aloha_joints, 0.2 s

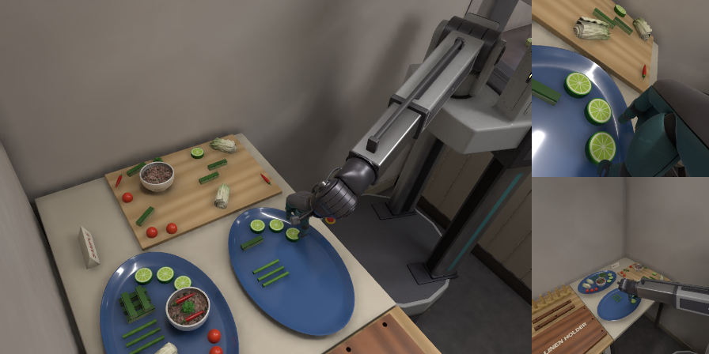R joints -35 77 170 -31 -93 119, 597 268 46, -1 4 -100, 17 -99 -4, 30, tips 15 14 122, 15 82 123, 7 36 86, -8 32 78, -18 32 70. Torso joints 702. Base. Camera 922 887 879, -25 -67 -70, -96 26 9
[-0.619, 1.336, 0.170, -0.541, -1.621, 2.073, 0.32, 0.015, 0.014, 0.122, 0.015, 0.082, 0.123, 0.007, 0.036, 0.086, -0.008, 0.032, 0.078, -0.018, 0.032, 0.070, 0.702, 0.000, 0.000, 0.000]

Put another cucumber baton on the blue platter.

[-0.579, 1.365, 0.147, -0.586, -1.546, 1.898, 0.47, 0.015, 0.004, 0.122, 0.015, 0.090, 0.122, 0.006, 0.036, 0.086, -0.008, 0.031, 0.078, -0.017, 0.032, 0.070, 0.702, 0.000, 0.000, 0.000]
